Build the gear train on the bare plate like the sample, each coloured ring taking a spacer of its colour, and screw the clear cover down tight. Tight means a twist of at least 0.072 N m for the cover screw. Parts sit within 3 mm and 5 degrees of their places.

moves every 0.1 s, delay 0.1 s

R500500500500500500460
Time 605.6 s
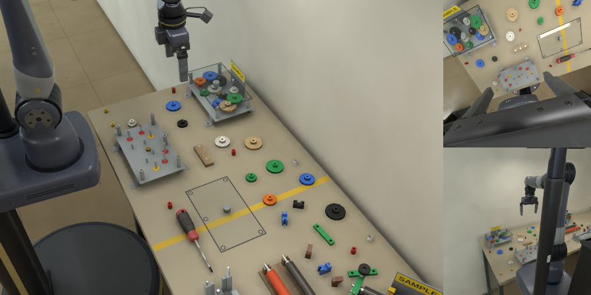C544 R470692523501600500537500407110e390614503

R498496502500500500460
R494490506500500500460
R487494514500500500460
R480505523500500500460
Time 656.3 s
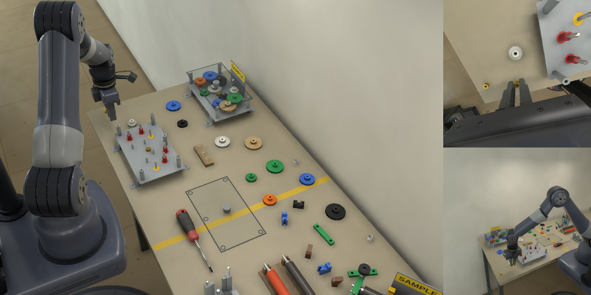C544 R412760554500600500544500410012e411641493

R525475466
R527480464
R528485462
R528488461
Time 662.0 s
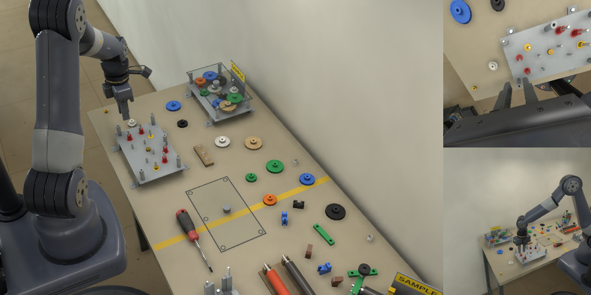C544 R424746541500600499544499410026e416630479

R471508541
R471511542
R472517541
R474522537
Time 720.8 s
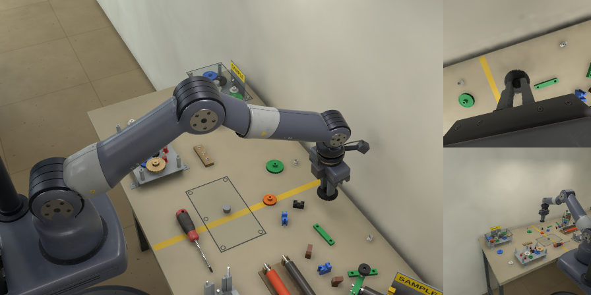C544 R568751469511599506545500411018e488662447

R455479523
R454484524
R453487524
R453489523
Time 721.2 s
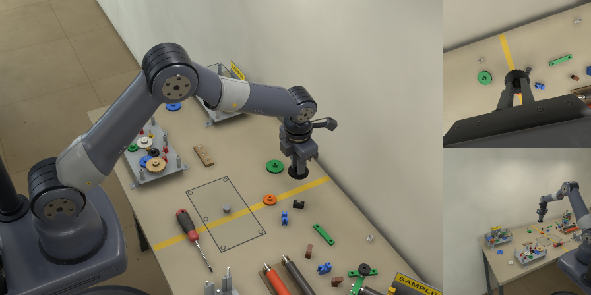C544 R549743480511599506545500411018e474645451

R452490523
R451492524
R452494524
R451495524
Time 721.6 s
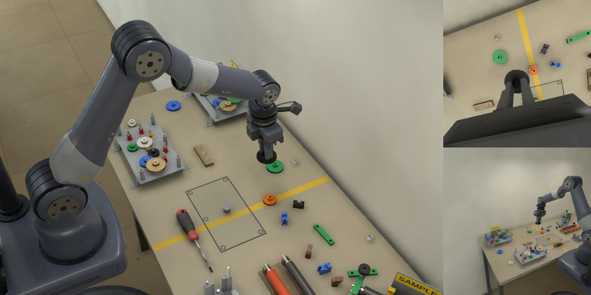C544 R528739491511599506545500411018e461634454

R451496524500500500500
R451498525
R451499524
R452499524
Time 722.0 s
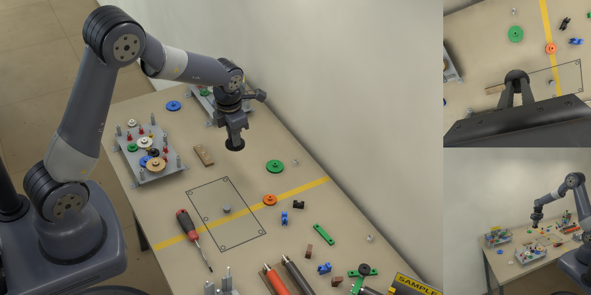C544 R506738502511599505545500411018e448628457

R453500524
R452502524
R452503524
R452504524
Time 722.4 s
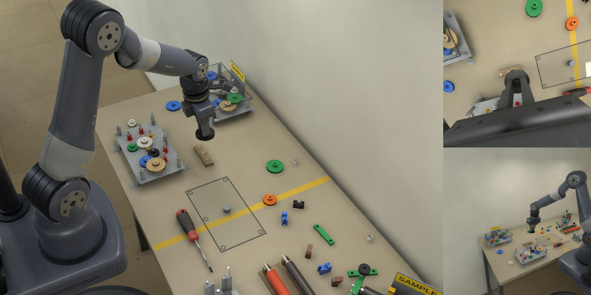C544 R485739513511599505545500411018e438625461

R453504524
R452505524500500500500
R452507524
R453510523
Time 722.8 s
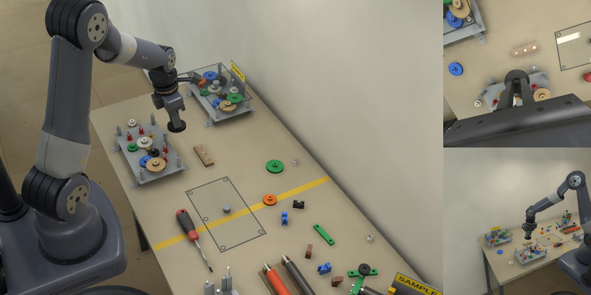C544 R464741524511599505545500410018e430624466

R456513522
R464515518
R474517513
R487516506
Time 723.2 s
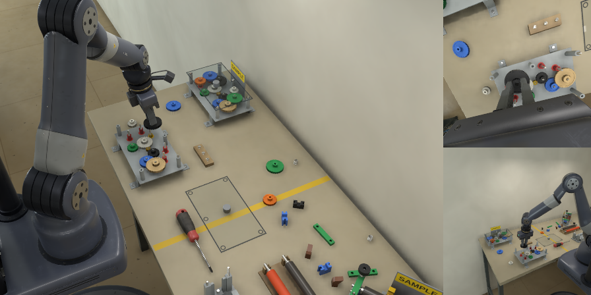C544 R446747533511599505545499410018e423627473

R496512501
R500506499
hold
hold
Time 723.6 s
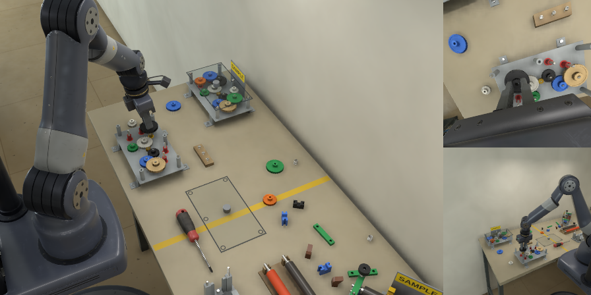C544 R444752534511599505545500410018e423629478

hold
hold
R501499499
R502499498
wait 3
R499500499
R499501499
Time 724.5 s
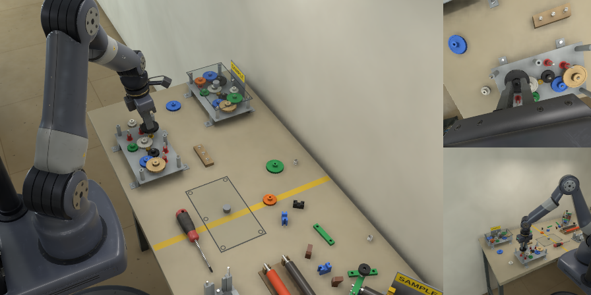C544 R444752534511599505545500411018e423629478

R500503499
R500504499
R500505499
R500505499
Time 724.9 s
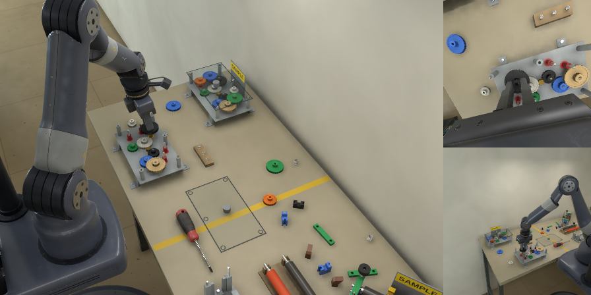C544 R444753534511599505545500410018e423630478

R500505499
R500505499
R500504499
R500504499
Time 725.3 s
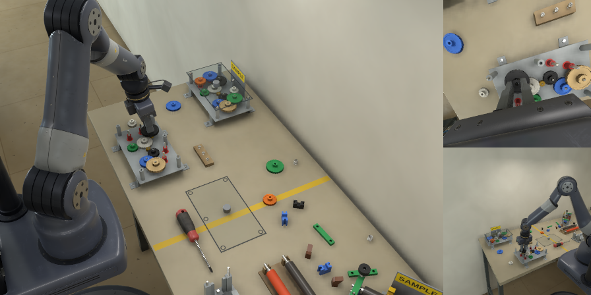C544 R444756534511599505545500411018e423631480

R500505499
R500505499
R500504499
hold
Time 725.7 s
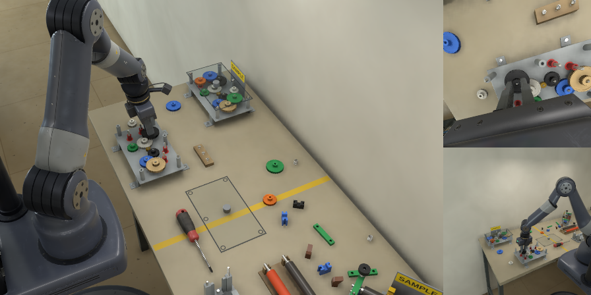C544 R444758534511599505545500411018e424632482

hold
R500500499500500500510
R500500499500500500509
hold
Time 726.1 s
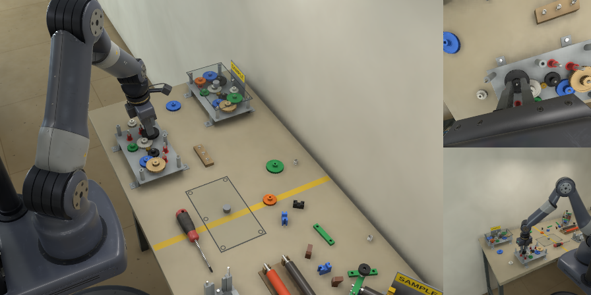C544 R444758534511599505545500411020e424632482

R500499499
hold
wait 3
R500490499
R499481501
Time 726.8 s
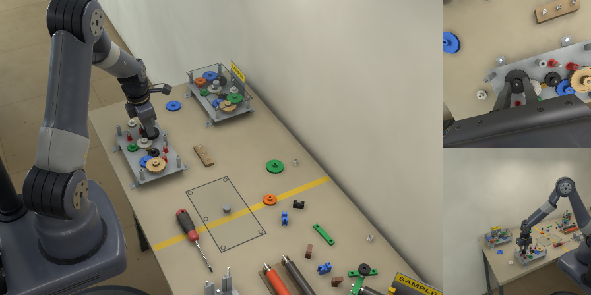C544 R444758534511599505545500411027e424632482

R492476509499500501500
R485477519499500503500
R478486529499500504500
R474499534498500503500
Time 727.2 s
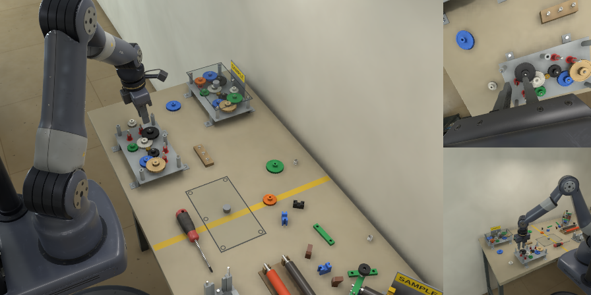C544 R439749540508600504545500410027e421630479

R473513535498500503500
R475521533499500504500
R482524523499500504500
R488524513499500503500
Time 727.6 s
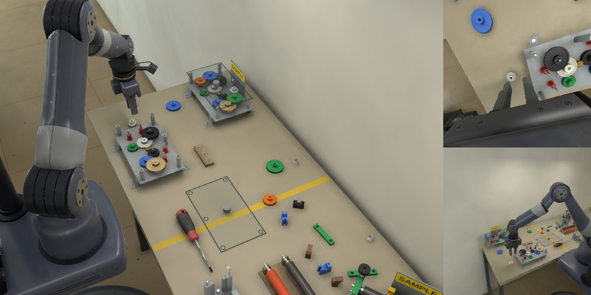C544 R428755555503600501545500411027e418639490

R494519505499500503500
R498513501
R501506500
hold
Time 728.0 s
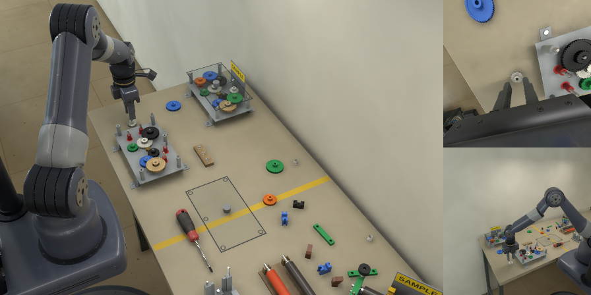C544 R426763558500600499545500411027e418645497

hold
hold
R499506498
R499512498
R499513499
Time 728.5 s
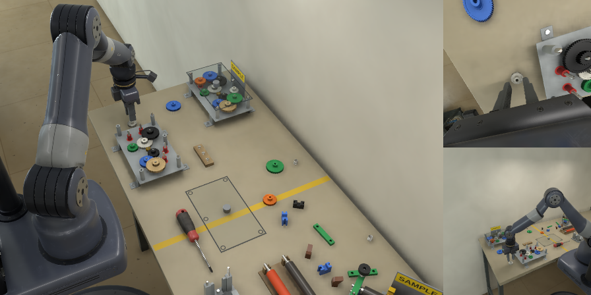C544 R426765558500600500545500411027e418646497

R500511499
R500507499
R500504499
hold
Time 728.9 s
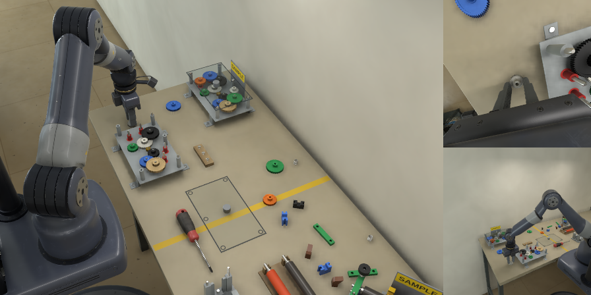C544 R426769558500600500545500411027e418649500

hold
R500499499500500500473
hold
hold
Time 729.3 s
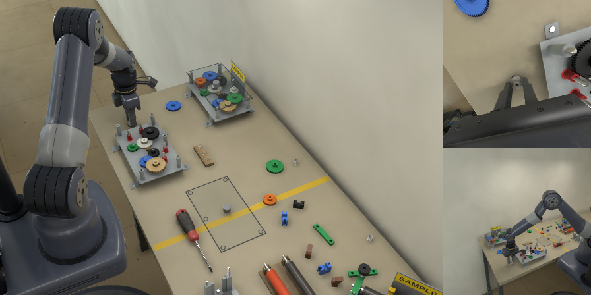C544 R426769558500600500545500411020e418649500

hold
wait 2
R500490499
R501480498
R505469492500497500500
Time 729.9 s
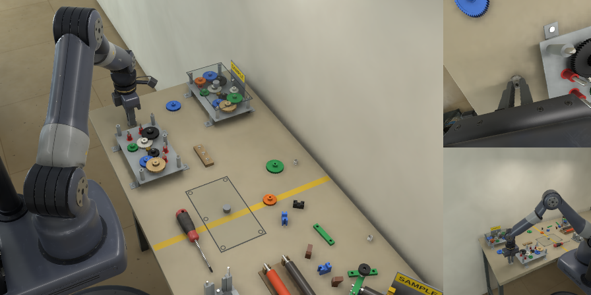C544 R426768558500600500545500411014e418648499

R511463485500494500500
R517463477500493500500
R523467470500492500500
R527473465500492500500
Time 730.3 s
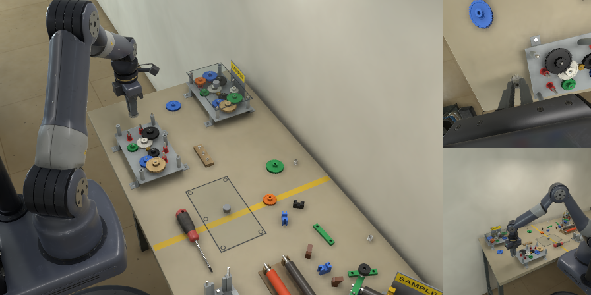C544 R430754552500600500551500414014e419638489

R528479462500493500500
R529484461499493500500
R530489460499493500500
R531495459500493500500
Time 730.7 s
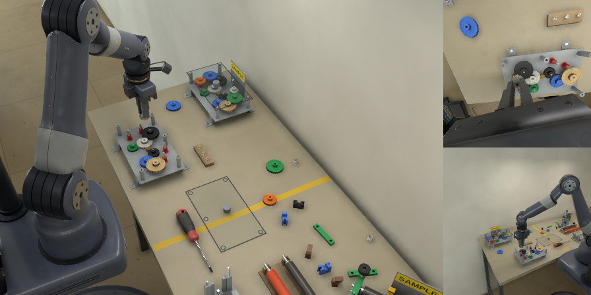C544 R443744536500600500561500421014e424628475

R530501460500492500500
R524509468499492500500
R516516479499493499500
R508516488500496499500
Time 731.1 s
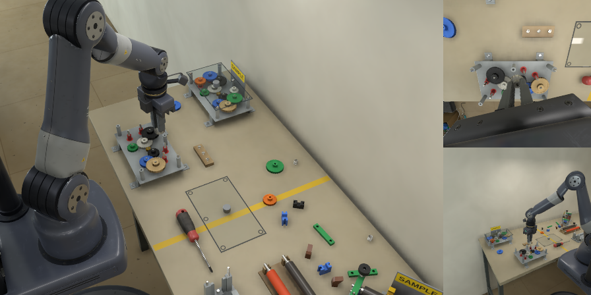C544 R455744520499600500570500428014e429625467

R503512496
R500506499
R500502499500500500500
hold
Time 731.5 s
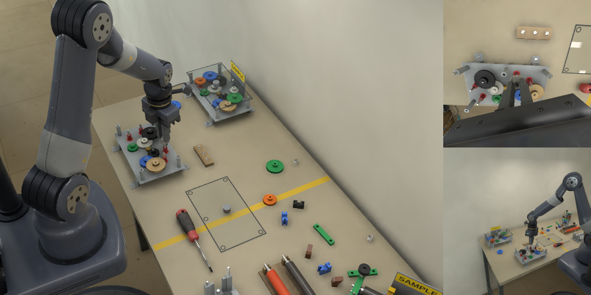C544 R457750517500600500572500431014e431626469

R500499499
hold
R500500500
R500502501
R500504500
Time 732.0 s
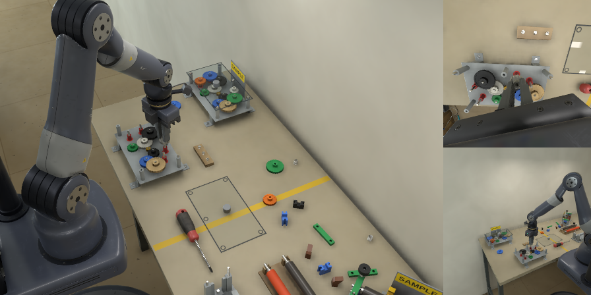C544 R457750517500600500572500431014e431626469

R500504499
R500504499
R499505499
R500505499
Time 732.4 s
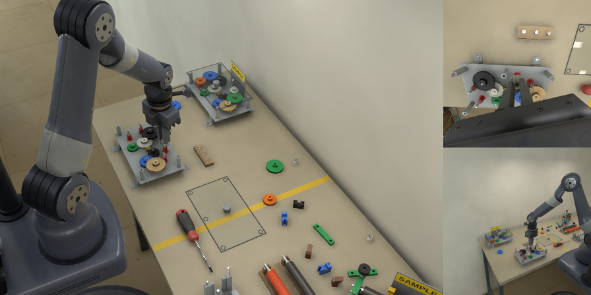C544 R457752517500600500572500431014e432627471

R500505499
R500505499
R500505499
R500505499
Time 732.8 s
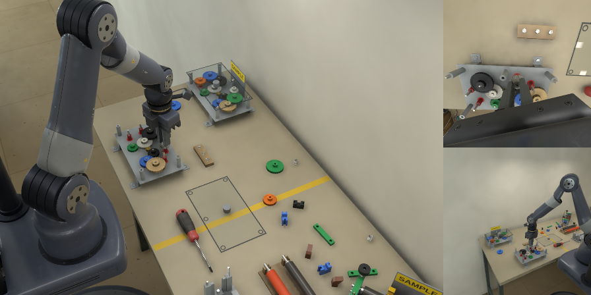C544 R457755517500600500572500431014e433628472

R500504499
hold
hold
hold
R500499500500500500510
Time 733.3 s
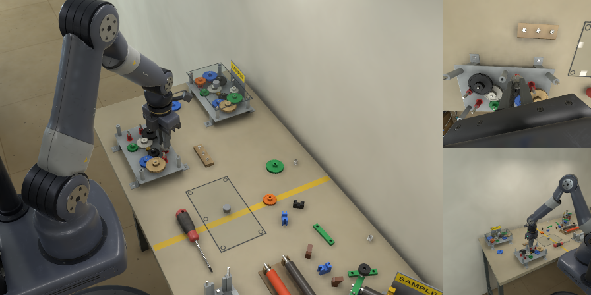C544 R457756517500600500572500431014e433629473

hold
hold
hold
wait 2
R500490500
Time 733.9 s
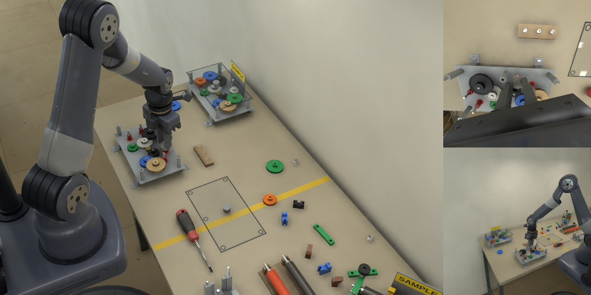C544 R457756517500600500572500431024e433629473

R500480505500501500504
R500477519500504500500
R501480535500506500500
R501487546500507500500
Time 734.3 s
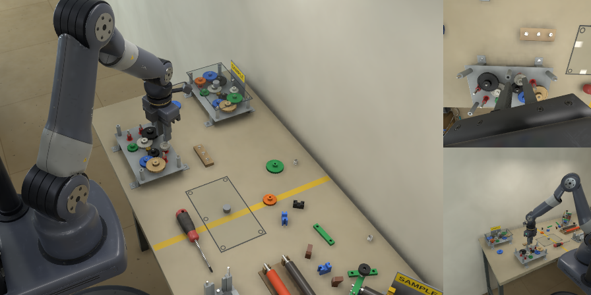C544 R457750521500600500570500429024e431628471

R501493552500507500500
R501499553500507500500
R501503554501507500500
R501507554501507500500
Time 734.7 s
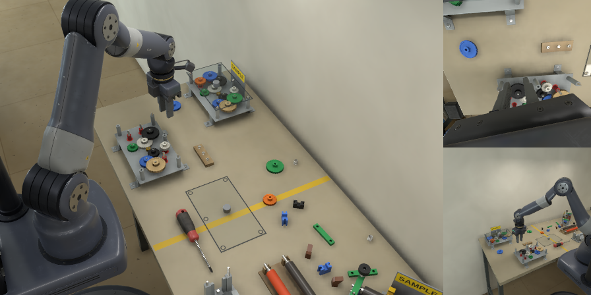C544 R458746544500600499562499422028e432635483

R501511552501507500500
R501515551501507500500
R501519548501507500500
R500523537501507500500
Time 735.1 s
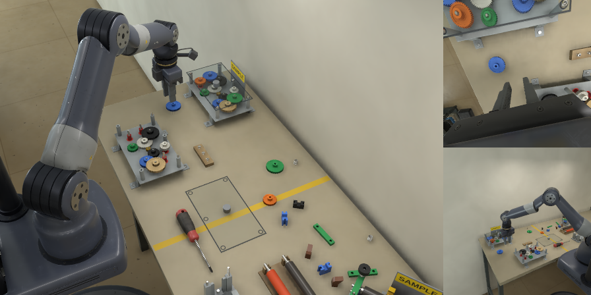C544 R458751567500600499553500415028e433651498

R501524525501507500500
R501519513501505500500
R500513504
R499506499
